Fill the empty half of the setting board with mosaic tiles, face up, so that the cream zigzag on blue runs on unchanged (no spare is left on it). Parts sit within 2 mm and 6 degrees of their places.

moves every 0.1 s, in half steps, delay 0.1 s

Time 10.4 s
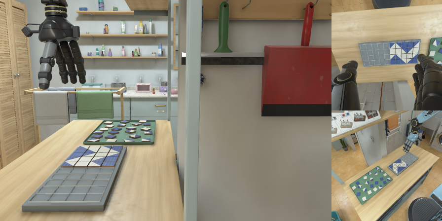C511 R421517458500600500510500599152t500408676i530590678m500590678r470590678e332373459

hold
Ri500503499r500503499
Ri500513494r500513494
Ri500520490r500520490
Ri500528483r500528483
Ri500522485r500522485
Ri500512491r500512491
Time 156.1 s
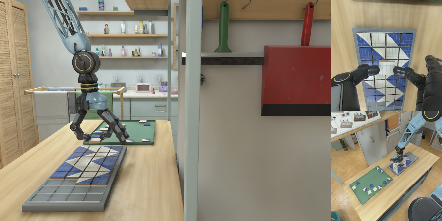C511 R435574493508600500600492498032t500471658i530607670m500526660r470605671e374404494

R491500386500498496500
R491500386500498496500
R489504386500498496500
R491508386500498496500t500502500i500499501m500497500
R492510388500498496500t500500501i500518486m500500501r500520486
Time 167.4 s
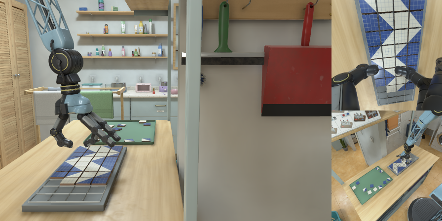C511 R426573478508600499599492486038t500468658i530624657m500530660r470625657e371400484

R487500615500514504500
R489502615500514504500
R491504615500512504500
R488506613500512504500
R486506613500512504500
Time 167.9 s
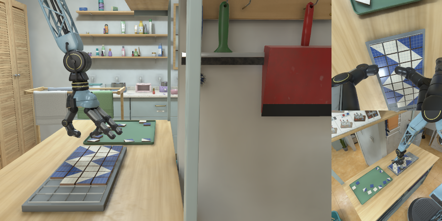C511 R423574508504600498596496473038t500468658i530624657m500530660r470625657e368401508

R486508613502512504500
R488512613502512502500
R488514611502512502500
R488516603500510502500
R491518587500508502500
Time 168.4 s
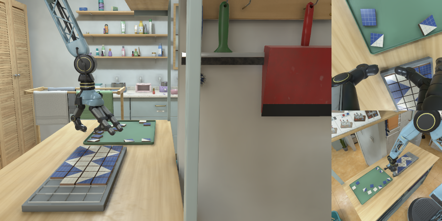C511 R420577538501600499593498463038t500468658i530624657m500530660r470625657e365406529

R494520568
R493520550502502502500
R496518534502502500500
R497520520
R500518508
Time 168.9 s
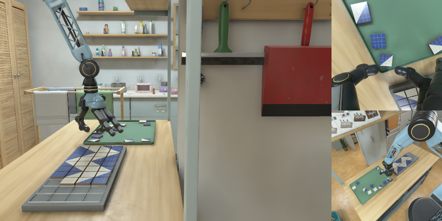C511 R418582550501600499592499460038t500468658i530624657m500530660r470625657e364411537

R500516502
R500510500
R500506500
R500504500
hold
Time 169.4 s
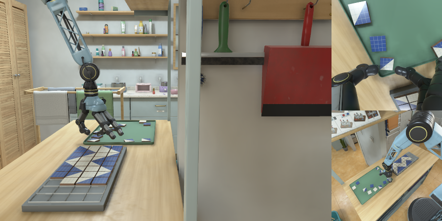C511 R418585551501600499592499460038t500468658i530624657m500530660r470625657e365413538

hold
hold
R512502493498500496500
R523502489498500492500
R529504486495500490500
R527502486495500490500
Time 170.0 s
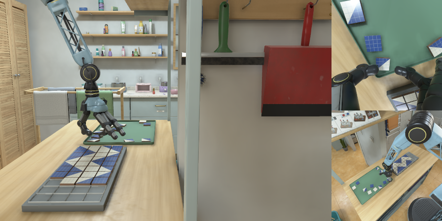C511 R423586548505600498591494460038t500468658i530624657m500530660r470625657e366415540

R527502488495500490500
R525504487495500490500
R516510491
R506512498
R502514500
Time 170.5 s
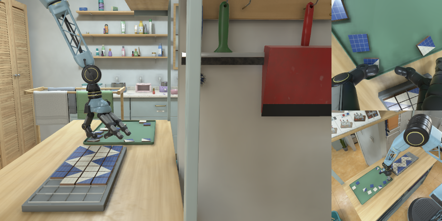C511 R428588546511599495591488460038t500468658i530624657m500530660r470625657e366417542

R500512500
R500508500
hold
R504504498
R508504498t500499501
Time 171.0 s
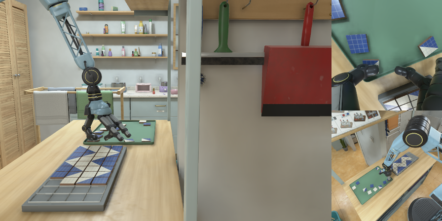C511 R428589546511599495591488460037t500469657i530624657m500530660r470625657e367418543

R514504497
R516504497
R514504497t500499502
R512504497
R508504498
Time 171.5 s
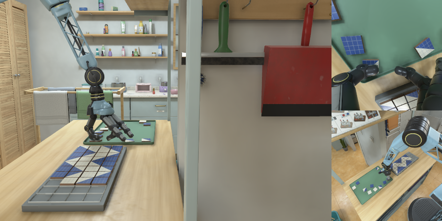C511 R431589546510599495591489460038t500468657i530624657m500530660r470625657e368419542

R504504498
R502500498
R500496498
R500490498
R498482500
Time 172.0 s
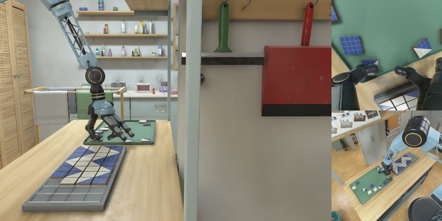C511 R431588546511599495591488460039t500467659i530624657m500530660r470625657e367419542

R488478505502500504500t500501500
R477478511504500508500t500501499
R469482512505500510500
R467486514505500512500
R473492514505500510500
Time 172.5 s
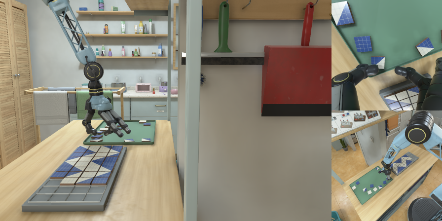C511 R426584548506600497591494460038t500468658i530624657m500530660r470625657e366415539

R482496507502500506500
R488500503
R494502502500500502500
R498506502
R500512500
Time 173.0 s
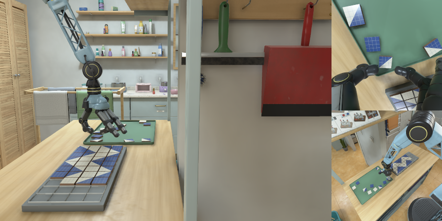C511 R422583550502600499591498460038t500468658i530624657m500530660r470625657e366413538

R500510500
R500508500
hold
hold
hold
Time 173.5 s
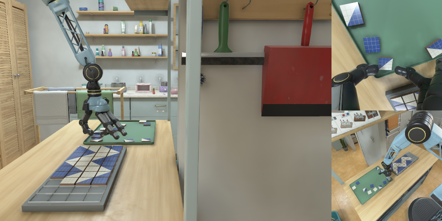C511 R422585550502600499592498460038t500468658i530624657m500530660r470625657e367415538

R498514500
R496526502
R496528502
R498520500
R500510498
hold
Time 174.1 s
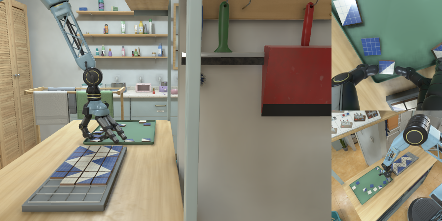C511 R422590550501600499592498460038t500468658i530624657m500530660r470625657e369418539

R500502500
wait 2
Rt500502500m500498500
Rt500505500m500495500
Rm500495500
Rm500495500
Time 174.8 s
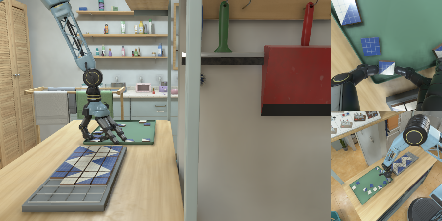C511 R422591550501600499592498460035t500469658i530624657m500528660r470625657e369419539

Rt500499500m500499500
Rt500501499i500497502m500496498r500498501
Ri500493506r500495504
R500500498t500503499i500493506m500495498r500493506
R500496498i500493505m500496499r500492506
R500490500i500492506r500492506
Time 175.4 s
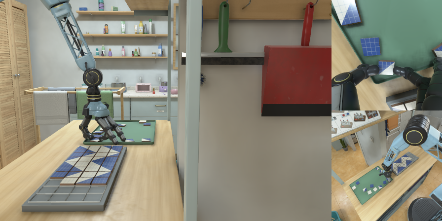C511 R422591550501600499591498460032t500470658i530618662m500525660r470619662e369418539

R500484500i500492505r500493505
R500478500i500494504r500492505
R500474496i500494504
R499466484500498500500
R500462466500496500500i500497502r500497502
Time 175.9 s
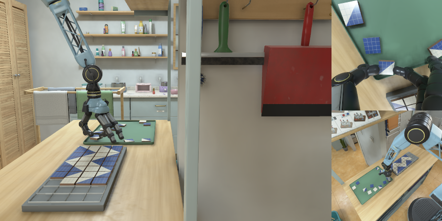C511 R422586550502600499591498460032t500470658i530609668m500525660r470608669e367415538

R501464442500494498500
R497472420500492498500
R498476402500490498500
R498478390498488498500
R497482384498488498500
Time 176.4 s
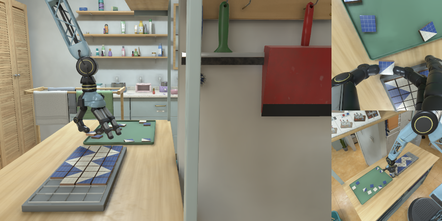C511 R422577530504600499594496467032t500470658i530606670m500525660r470605671e367405522

R497486384498488498500
R497490382498488498500
R497492382500486496500
R497494384500486496500
R497496384498488496500
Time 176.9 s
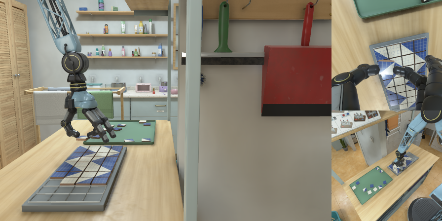C511 R421575503507600499597493477032t500470658i530606670m500525660r470605671e369400503

R499498386498488496500
R497500384500486496500
R497502380500486498500
R497504382500488498500
R497506386500488496500
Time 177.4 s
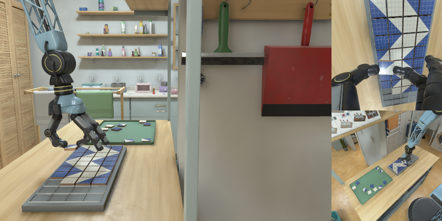C511 R420574472510599499599490490032t500470658i530606670m500525660r470605671e369398478

R497508386500488496500
R498512394500490496500
R497514408500492498500
R498516430500494498500
R499518446
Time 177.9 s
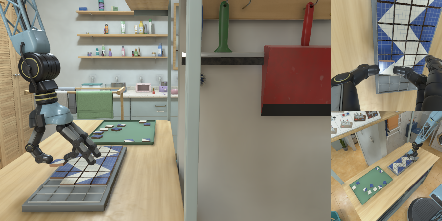C511 R420577442513599500599487500031t500470658i530606670m500525660r470605671e366402449

R498520466500498498500
R499520480
R499518490
R500514496
R500510500
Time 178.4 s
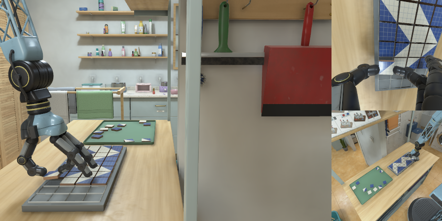C511 R420582436514599500599486502031t500470658i530606670m500525660r470605671e368407443

R500506500
R500504500
hold
hold
hold
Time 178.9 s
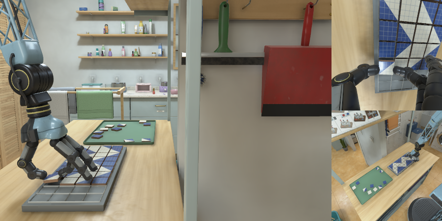C511 R420584435514599500599486502031t500470658i530606670m500525660r470605671e368407443

R500506502
R500514504m500497499r500501499
R500514502i500501500r500502499
R500508500i500502499
R500504500t500502499r500502499
Ri500502499r500502499
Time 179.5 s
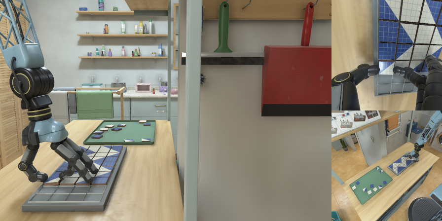C511 R420586436514599500599486502031t500471658i530607670m500526660r470607670e370409443

R500502500
Ri500501499r500502499
Rr500501499
hold
Rt500501499m500498499
